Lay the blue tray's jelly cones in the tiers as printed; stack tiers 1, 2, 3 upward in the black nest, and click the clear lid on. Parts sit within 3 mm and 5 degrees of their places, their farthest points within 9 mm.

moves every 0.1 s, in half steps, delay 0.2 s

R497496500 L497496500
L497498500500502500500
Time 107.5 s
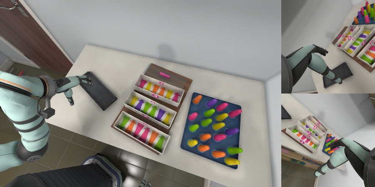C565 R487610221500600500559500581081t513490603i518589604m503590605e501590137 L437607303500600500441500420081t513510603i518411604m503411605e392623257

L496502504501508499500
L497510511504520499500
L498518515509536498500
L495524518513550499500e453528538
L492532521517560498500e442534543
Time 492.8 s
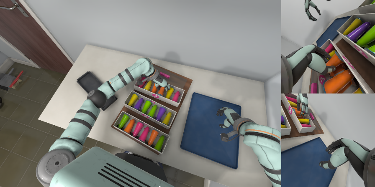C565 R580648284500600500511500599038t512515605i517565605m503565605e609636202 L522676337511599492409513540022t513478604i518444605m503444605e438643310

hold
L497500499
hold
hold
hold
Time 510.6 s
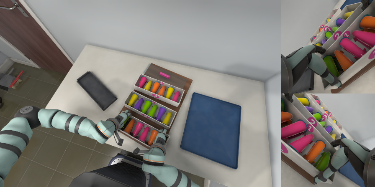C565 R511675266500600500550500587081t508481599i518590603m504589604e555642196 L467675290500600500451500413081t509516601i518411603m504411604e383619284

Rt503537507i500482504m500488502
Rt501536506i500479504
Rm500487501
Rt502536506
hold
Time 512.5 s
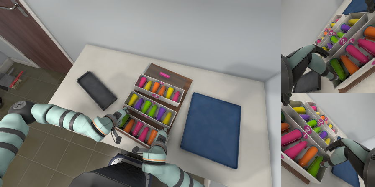C565 R511661268500600500549500587043t510519607i518572607m504577605e553641203 L467661293500600500451500413064t509500605i517424606m504423605e382610288

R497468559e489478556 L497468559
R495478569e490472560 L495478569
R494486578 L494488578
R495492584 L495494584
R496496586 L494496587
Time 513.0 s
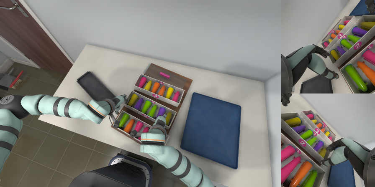C565 R510653285500600499550501587041t511521607i518571607m504577605e548636218 L466653309500600500451500413062t509498605i517425606m504423605e380603290

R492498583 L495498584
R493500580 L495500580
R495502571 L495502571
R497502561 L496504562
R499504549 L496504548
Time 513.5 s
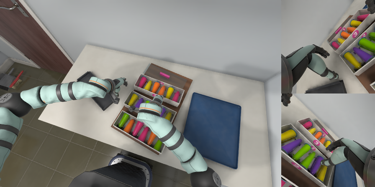C565 R509653308500600499550501587041t511521607i518571607m504577605e541628232 L465653333500600499451499413062t509498605i517425606m504423605e383602291

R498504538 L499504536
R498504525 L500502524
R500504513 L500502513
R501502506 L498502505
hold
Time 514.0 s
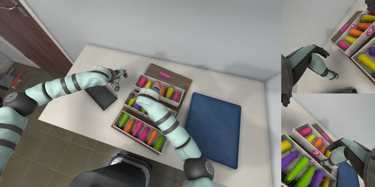C565 R508655320500600499550501587041t511521607i518571607m504577605e537624237 L465655344500600499451500413062t509498605i517425606m504423605e386603291

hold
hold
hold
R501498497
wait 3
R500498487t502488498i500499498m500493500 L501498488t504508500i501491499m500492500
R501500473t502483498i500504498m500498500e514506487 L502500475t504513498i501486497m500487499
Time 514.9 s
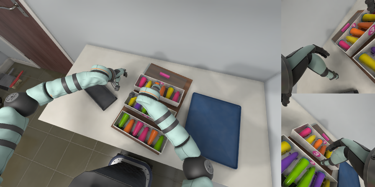C565 R508655320500600500549500587041t511521607i518571607m504577605e537624238 L464656345500600500451500413062t509498605i517425606m504423605e386603291

R504506452t502479498i500510498m500505500e523516474 L502504453t503517495i501482494m500482496
R504510432t501480499i500516500m500514500e528528460 L503508430t501515494i500485494m500485495e482504495
R504512414t500481497i500517498m500517499 L504512414
R503514403t500481494i500517494m500518495 L504514405
R504516399t500487494i500512494m500513495 L506514400i500498499
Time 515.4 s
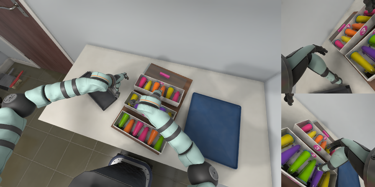C565 R509657309500600500549500587074t513497605i518583605m504583606e544630228 L465658333500600500451500413081t513516600i518405601m503404602e382604290

R505516398t500491496i500507496m500508496 L505514398
R506516395t500496498i500505497e527530430 L505516398
R504516399t500498499i500504497e525524431 L504516401
R504514410t500500499i500504497 L505512412498502501500
R503512421i500504497 L503510426
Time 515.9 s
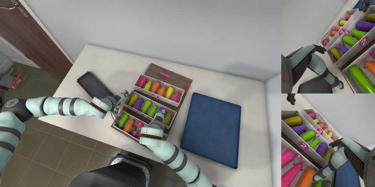C565 R510662281500600501549499587081t513481599i518595602m503598601e551640208 L466662306500600500451501413081t513520599i518402599m503401601e380611287

R501508445i500504497 L501508446
R500504467i500503497 L500504467
R500502485i500503497 L500500485e507500501
Ri500503497 L501500493e505496502
R499498498i500503497 L501498497
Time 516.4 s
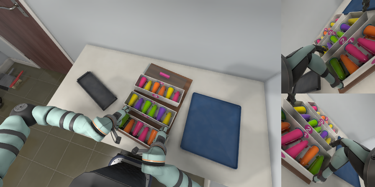C565 R511665266500600500549500587081t513481598i518596601m503599600e553643198 L467665291500600500450500413081t513520599i518402599m503401601e382615286

Ri500503497
Ri500503497
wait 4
R497496499
hold
hold
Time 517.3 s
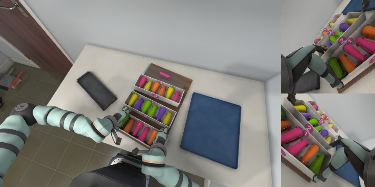C565 R511665266500600500549500587081t513481598i517596601m503599600e553643198 L467665290500600500450500413081t513520599i518402599m503401601e382615286

hold
R499502498 L497502499
R497508499 L497508499
R497518499 L497518499
R497526499 L497526499
R497530499e505498497 L499530498
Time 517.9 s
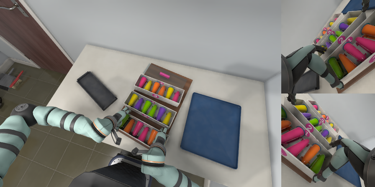C565 R510668266500600500550500587081t513481598i517596601m503599600e553643197 L467668291500600500450500413081t513520599i518402599m503401601e382616285

R499530498502502499500e506496499 L499530498
R499520498 L499520498
R499510498500500500500 L497512499
R499504498i501505497
Ri501505496 L499500498
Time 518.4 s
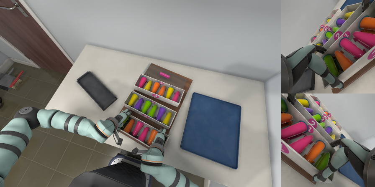C565 R510675266500600500550500586081t513481598i517597601m503599600e554643197 L467675291500600500450500413081t513520599i518402599m503401601e382620283

Ri501504496
Ri501504495
R499498498i500499498
Ri500498501
hold
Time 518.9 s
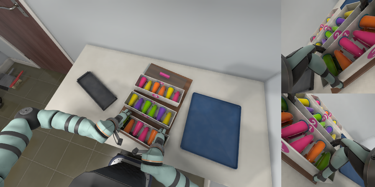C565 R510675266500600500550500587081t513481598i518600597m503599600e554643196 L467675291500600500450500413081t513520599i518402599m503401601e382620283

hold
R500498500 L500496500
hold
L500498500
R499496498
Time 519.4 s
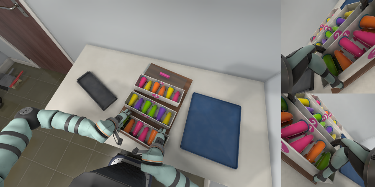C565 R510675266500600500550500587081t513481598i518598599m503599600e554643197 L467675291500600500450500413081t513520599i518402599m503401601e382620283

hold
Lt495502499i500508505m500509505
Lt494496502i500515506m500516505
Lt496488505i500516506m500515504
Lt500482505i500501500
L498500496t501476507i500502501m500508500
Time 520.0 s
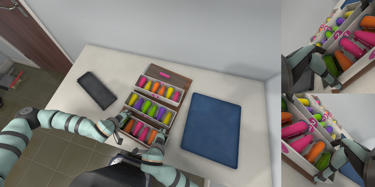C565 R510675266500600500550500587081t513481598i518598599m503599600e554642197 L467675291500600500450500413081t508521598i518409603m503413605e382620283

Lt501477506m500512499
Lt501482504i500506502m500516499
Lt501483504m500517500
hold
Lt500485503m500518500
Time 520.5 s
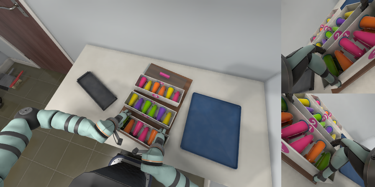C565 R510675266500600500550500587081t513481598i518598599m503599600e554642197 L467675291500600499450500413081t509514601i518406602m504410604e382620283

L500500500502500499500
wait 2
Rt494498500i500492505m500491505
Rt494503503i500486506m500484505
Rt496511505i500485506m500485504
Rt500519505i500498501m500490501
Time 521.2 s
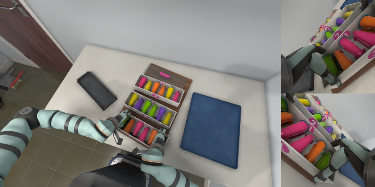C565 R510675266500600500550500587081t509481599i518594602m503592604e554642197 L467675291500600499450499414081t509514601i518407602m504410604e382620283

Rt502527506i500488503m500485501
Rt502528506i499484504m500480501
Rt502524505i499482504m500478500
Ri499484504
Rt501524505i500485504
hold
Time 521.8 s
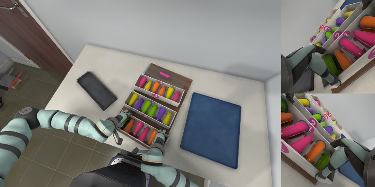C565 R510675266500600500550500587081t509484601i518591603m503589605e554642197 L467675291500600499449499414081t509514601i518406602m504410604e382620283

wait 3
L500498500
R499498498
R499496498 L500496500
R499494498 L499494498
R497494499 L499492498
R497492499 L499492498
R499490498 L499490498
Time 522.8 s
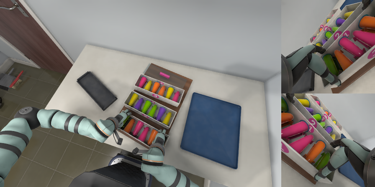C565 R510674266500600500550500587081t510484601i518591603m503589605e554643197 L467674291500600499449499414081t509513602i518406602m504409603e382620283

R499490498 L499490498
R499492498 L499492498
R499494498 L499492498
R499494498
hold
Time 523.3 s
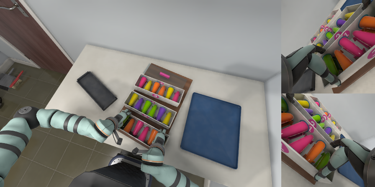C565 R510673266500600501550499587081t510484601i518591603m503589605e554643197 L467673291500600500449500414081t508513602i518406602m504409603e382619284

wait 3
R499494498 L499494498
R499492498 L499492498
R499492498 L499490498
R499488498 L499488498
R499484498 L499484498
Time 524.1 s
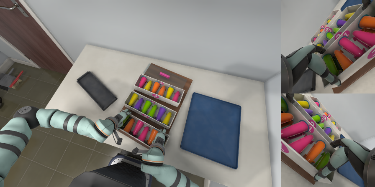C565 R510673266500600501550499587081t510484601i518591603m503589605e554643197 L467673291500600500449500414081t509513602i518406602m504409603e381619284

R496482497 L499482498
R499482498 L499482498
R499484498 L499482498
R499484498 L499482498
R499486498 L499486498
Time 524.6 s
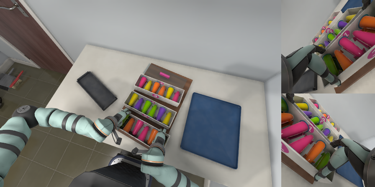C565 R510669266500600501550499587081t510484601i518591603m503589605e553643197 L467669291500600500449500414081t509513602i518406602m504409603e381618284

R499488498 L499488498
R499490498 L499490498
L499492498502498499500
hold
hold
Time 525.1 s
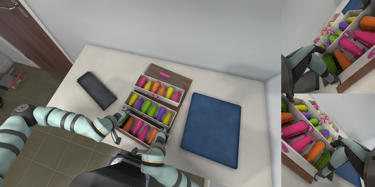C565 R510667266500600501550499587081t510484601i518591603m504589605e553643198 L467667291500600500450500414081t509513602i518406602m504409603e381617285

B500501500
B500507500
L499496498 B500518500
R493494499 B500530500
B500542500
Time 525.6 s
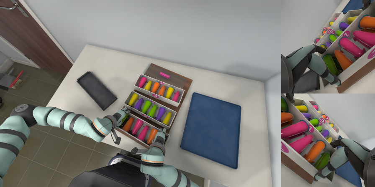C565 R508667267500600501550499587081t510484601i518591603m504589605e550643199 L465667292499600500450500414081t509513602i518406602m504409603e378617286

B500551500
B501558500
B501562500
B500563500
B500561500
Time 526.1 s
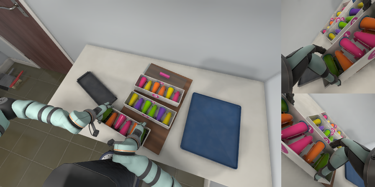C565 R480667277500600500550500587081t510485601i518589604m503588605e522643208 L436667302500600500450500414081t509512602i518406602m504409603e351617295

B501556500
B501549500
B500541501
B500530500
B500517500
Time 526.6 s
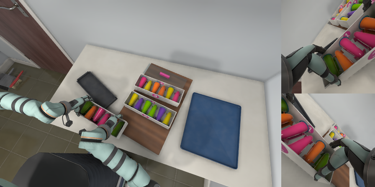C565 R452667286500600500550500587081t510485601i518589604m503588605e495643218 L408667311501600500450501414081t509512602i518406602m504409603e324617305

hold
hold
hold
R497496499
hold
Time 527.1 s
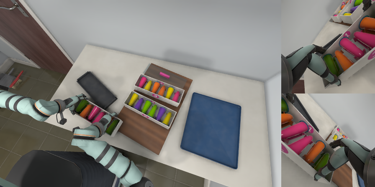C565 R449667287500600500550500587081t510485601i518589604m503588605e491643219 L406667312500600500450500414081t509512602i518406602m504409603e320617306

hold
hold
hold
hold
R501494497 L501494497
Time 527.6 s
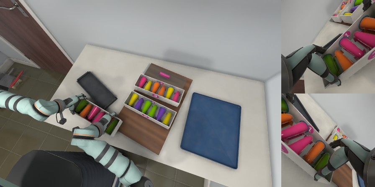C565 R448667288500600500550500587081t510485601i518589604m503588605e491643219 L405667312501600500450500414081t509512602i518406602m504409603e319617306

R499492498 L499492498
R497488499 L497488499
R497484499 L497484499
R497480499 L498480501
R498478501 L499478503
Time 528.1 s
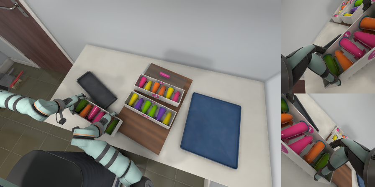C565 R448665288500600500550500587081t510485601i518589604m503588605e490644220 L405665312501600500450501414081t509512602i518406602m504409603e319616306

R496478506500502500500 L498476510500500500500
R493478514500504500500 L497478517500502500500
R490480522500504500500 L496480529500504500500
R488484530500506500500 L494484540500504500500
R485488540502508499500 L493488552500506500500
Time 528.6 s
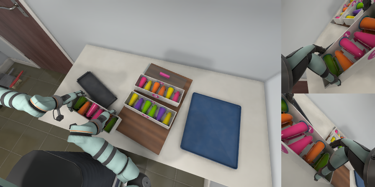C565 R447661291500600500552500586081t510485601i518589604m503588605e486645224 L405661317500600500448500415081t508512602i518406602m504409603e318612308

R482492546502510499500e472494548 L491490561502508499500
R479494554500510500500 L488492569502510499500
R477494559500512500500 L489496576500510500500
R476494562502512499500 L490496578500510500500
R477496564502512499500 L491494579503510501500
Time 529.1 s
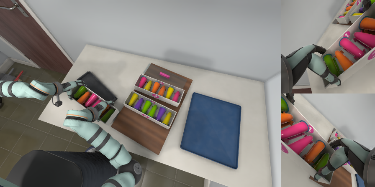C565 R442659305500600500560501580081t510485601i518589604m503588605e477644237 L402660335500600500440500420081t508512602i518406602m504409603e314607309

R478496561500512500500 L490496578503510501500
R477498559500512500500e472468553 L490500573500510500500
R479502554503510501500 L490502569500510500500
R483506548503508501500 L492506559502508499500
R485510540502508499500 L493510547503506501500
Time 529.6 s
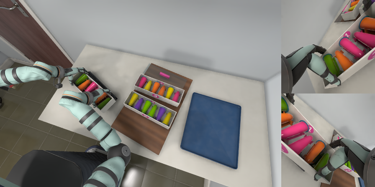C565 R436660322500600499568501573081t510485601i518589604m503588605e468637251 L399661356500600499432500427081t508512602i518406602m504409603e316604310

R489512529502506499500 L495510537503504501500
R491512519503504501500 L498510525
R494512511 L498512514500502500500
R498510505500502500500 L501510506
R500508500 L501506502
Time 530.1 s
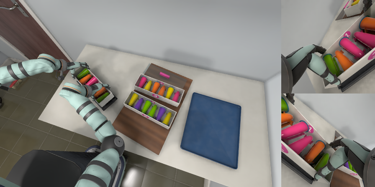C565 R433665331500600500571500570081t510485601i518589604m503588605e463633256 L398665366500600500428500430081t508512602i518406602m504409603e321606310

R501504497 L499504498
R501500497 L500500496
hold
L501496497
hold
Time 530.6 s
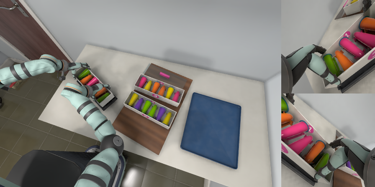C565 R433667331500600500572500570081t510485601i518589604m503588605e463633256 L398667367500600500428500431081t509512602i518406602m504409603e321607310

hold
hold
R500496496
hold
R502496495 L502494495
hold
hold
R500494496 L501494497
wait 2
L501496497
R499498498 L499498498
R499502498 L500502500
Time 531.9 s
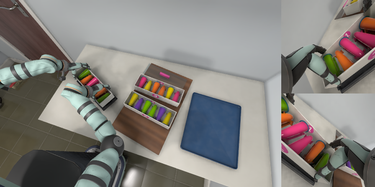C565 R433667331500600500572500570081t510485601i518589604m503588605e463634256 L398667367500600500428500431081t509512602i518406602m504409603e322607310

R500504500498500501500 L501506502498500501500
R500508500 L501510502
R498508501497502499500 L498510501498498501500
R499508498 L499510498e512502501
R501508497500500500500 L501508497e512502501
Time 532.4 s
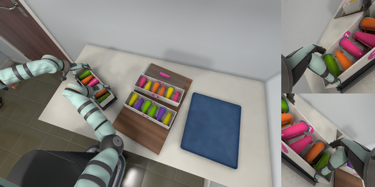C565 R433670331499600498572502569081t511485601i518589604m503588605e462633257 L398670368500600498428499431081t509512602i518406602m504409603e323609310

R501508497 L501506497e511506499
R501506497 L501508497e511508499
R501506497 L502508499
R502508499 L500510500
L500512500
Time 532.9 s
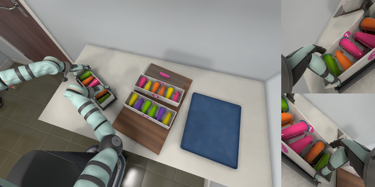C565 R432672331500600498572501569081t510485601i518590604m503588605e462633257 L398672368500600499428499431081t508512602i518406602m504409603e324609310

R503508501
hold
hold
hold
R502508499
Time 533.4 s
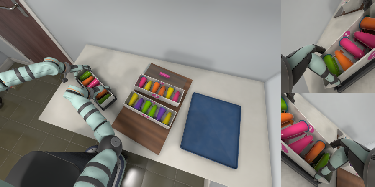C565 R432673331501600499572500569081t510485601i518589604m503588604e462633257 L398673368501600500428501431081t508512602i518406602m504409603e324610310

hold
hold
hold
hold
hold
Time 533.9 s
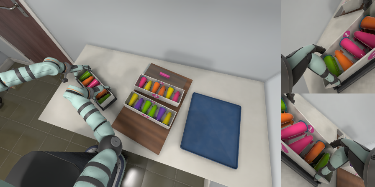C565 R432672332501600500572500569081t510485601i518589604m503588604e462633257 L398673368501600500428501431081t508512602i518406602m504409603e324610310

R502506499 L502506499
R502504499 L502504499
R504500498 L501498497
R503496496499500503500 L501492497
R501490497 L501488497
R501486497497498504500 L498484496497498504500
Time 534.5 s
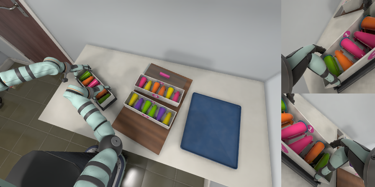C565 R433672332501600499572500569081t510485601i518589604m503588604e462634256 L398673368501600499428500431081t508512602i518406602m504409603e324609310

R500486496495498504500 L497486495495498504500
R500492496495500504500 L497492495495498504500
R500498496495500503500e502490508 L499498494
R501504497 L500504496498498501500
R502506499 L501506497498498501500
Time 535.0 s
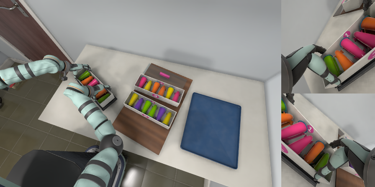C565 R433671332497600495571505570081t511485601i518589604m503588604e462633257 L398672367498600496428496430081t509512602i518406602m504409603e324608310

R499506498 L499506498
R500504496 L501504497
R501504497 L501502497
R501500497 L501500497
R501500497
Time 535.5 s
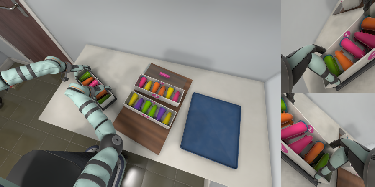C565 R432673332498600495571505570081t510485601i518589604m503588605e462633257 L398674367498600495428495430081t508512602i518406602m504409603e325609310

hold
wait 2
Rt500512504i500493502m500490501 L501500497t500494501i500503501m500510501
Rt500501500i500500501m500500501 Lt500499500i500501500m500500501
R501498497t500499500i500501499m500501500 L499498498t500501500i500499500m500499500
Ri500502499m500502500 Lt500502500i500498499m500499499
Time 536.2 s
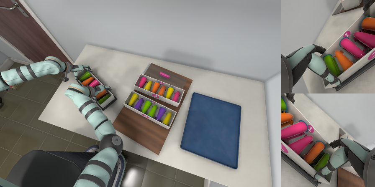C565 R433674332498600495571505570081t510483601i518589604m503588605e462633257 L397674367498600495429495430081t508513602i518406602m504408603e325610310

Rt500499499i500502499m500502500 Lt500501500i500498499m500499498
Rt500497498i500503498m500503499 Lt500501500i500499499m500498498
Rt500495496i500508495m500510495 Lt502507496i500491493m500491494
Rt501497498i500507496m500508495 L500496496t502509494i499490491m499492495
R499488498t501500499i500504498 L500488496t504505496i499490490m499495498
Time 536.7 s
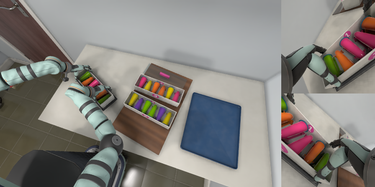C565 R433674332498600495571505570081t510481599i518593602m503592604e462633257 L398674368498600495429495430081t508516601i519403601m504405601e325610310

R501476497t504501501 L501478497t503500499i499500497m499500501
R501464497t504501501 L501464497t503497502i500504503m500502503
R501456497t501501500i499500500 L501454497i500507506m500503503
R501460497t500501500 L501460497
R501472497t498501500 L501472497
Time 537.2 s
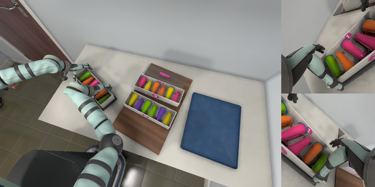C565 R433668332497600495571505570081t514480599i518598599m503599600e462632258 L397669367498600495429495430081t513521597i518397596m503400599e324606311

R499484498t499500500 L501484497t499499500
L501490497
hold
hold
R500496496
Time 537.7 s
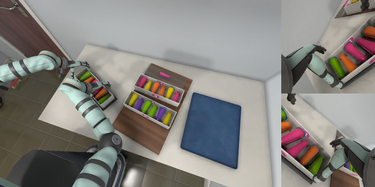C565 R433663332498600495571505570081t513480598i517598599m503599600e461632258 L397664368498600495429495430081t513519598i518402599m503402601e323604311

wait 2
Lt500499501i500501501
Lt501497502i500504503m500502501
Lt502494504i500507504m500506503
Lt501493504i500508504m500508504
Lt499494503i500506503
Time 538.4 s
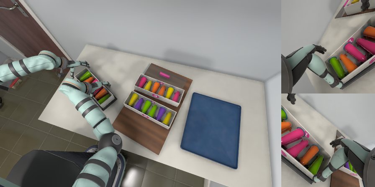C565 R432663332498600495571505570081t513480598i517598599m503599600e461632258 L397664368498600495429495430081t513518599i518404601m503403601e323604311

Lm500504502
hold
hold
hold
hold
